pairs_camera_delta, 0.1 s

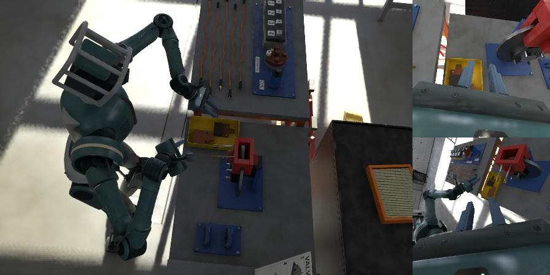R -76 36 1457, 35 -28 89, 46 88 10, 30. L 38 -112 1869, 72 54 43, -28 80 -53, 28. Base. Camera 1742, 5 -54 -84

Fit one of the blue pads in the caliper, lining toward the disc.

R: position x=+22 y=+6 z=+33 rotation rx=-1.2 ry=-7.0 rz=+11.7 | L: position x=+0 y=+0 z=+0 | base forward=+0 left=+0 turn_left=+0.0
